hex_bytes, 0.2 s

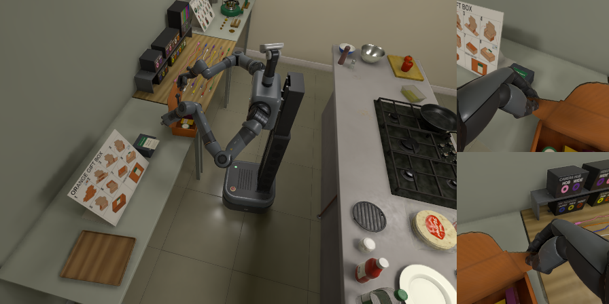R -255 1115 1430, -32 79 -52, -68 19 71, 0, tips 17 36 123, 24 48 122, 6 56 125, -14 59 120. L -290 1115 1128, -16 79 59, 84 -21 50, 1, tips 16 -42 122, 24 -52 125, 6 -66 124, -13 -55 121. Base. Camera 2161, 6 78 62, 100 -7 0

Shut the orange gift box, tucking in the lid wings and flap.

7C778A8066E68138D9FFF8008008008008008008008008008008008007B988580093882C707FFF800800800800800800800800800800800800800800800
